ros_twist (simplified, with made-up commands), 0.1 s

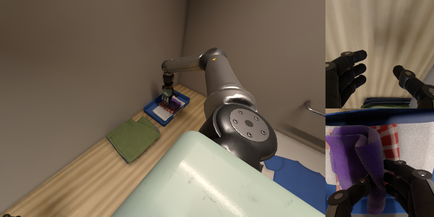R 506 -575 859, -1 -5 -100, 0 100 -5, 7, tips 0 -13 146, 23 13 147, 0 11 147, -23 13 147. L 443 329 907, 3 -24 -97, 100 -1 4, 43, tips 0 31 145, 23 -29 147, 0 -30 146, -23 -29 146. Base. Head -48 48. Camera 107 -59 1491, 44 -50 -74, -74 -67 0

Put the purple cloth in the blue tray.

right_twist: {linear: {x: 0.000, y: 0.045, z: -0.056}, angular: {x: 0.03, y: 0.00, z: 0.00}}
right_gripper: {position: 0.000}
right_thumb: {thumb_x: 0.000, thumb_y: 0.000, thumb_z: 0.000}
right_index: {index_x: 0.000, index_y: 0.000, index_z: 0.000}
right_middle: {middle_x: 0.000, middle_y: 0.000, middle_z: 0.000}
right_ring: {ring_x: 0.000, ring_y: 0.000, ring_z: 0.000}
left_twist: {linear: {x: 0.000, y: 0.000, z: 0.000}, angular: {x: 0.00, y: 0.00, z: 0.00}}
left_gripper: {position: 0.043}
left_thumb: {thumb_x: 0.000, thumb_y: 0.000, thumb_z: 0.000}
left_index: {index_x: 0.000, index_y: 0.000, index_z: 0.000}
left_middle: {middle_x: 0.000, middle_y: 0.000, middle_z: 0.000}
left_ring: {ring_x: 0.000, ring_y: 0.000, ring_z: 0.000}
cmd_vel: {linear: {x: 0.000, y: 0.000}, angular: {z: 0.00}}
head: {pan: 0.00, tilt: 0.00}
